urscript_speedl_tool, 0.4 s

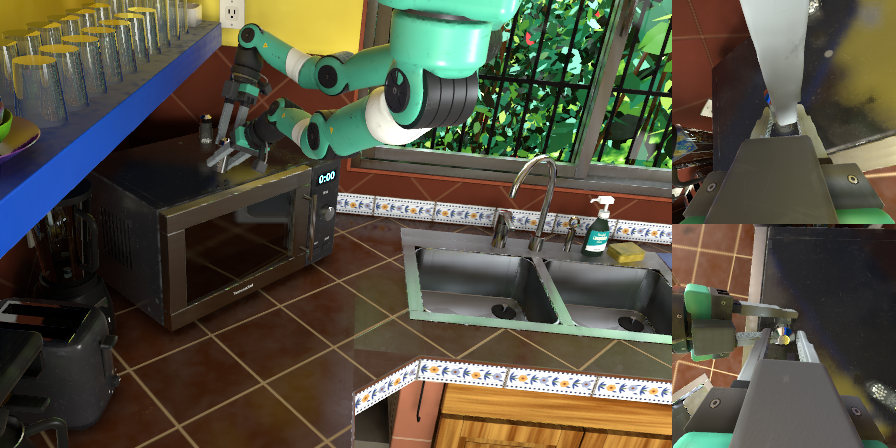R -211 517 1381, -20 89 -41, -75 13 64, 37. L -225 566 1362, -64 66 40, 75 41 53, 33. Base. Camera 908, 4 46 89, 100 -9 0

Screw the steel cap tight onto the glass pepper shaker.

speedl(in_tool([0.002, -0.001, -0.025, 0.00, 0.00, 0.00]), a=5) # right
rq_move(101) # right
speedl(in_tool([0.000, 0.000, 0.000, 0.00, 0.00, 0.00]), a=5) # left
rq_move(255) # left
set_base([0.000, 0.000, 0.000])
